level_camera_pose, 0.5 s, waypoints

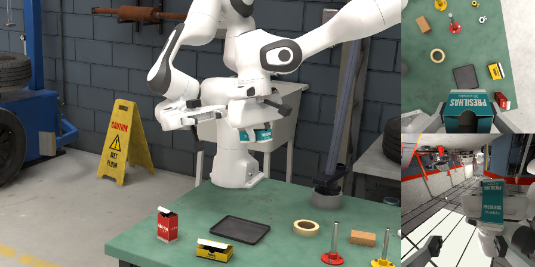R 30 393 1520, 50 -17 -85, 85 -10 52, 72. L 178 411 1419, 15 97 -18, -69 -2 -72, 46. Camera 1525, 1 28 96, 100 -3 0
R507598630550483415585490552072 L545603605515597482431498428046

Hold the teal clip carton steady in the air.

R519591617556468423581500559069 L533583599519595473420499441036
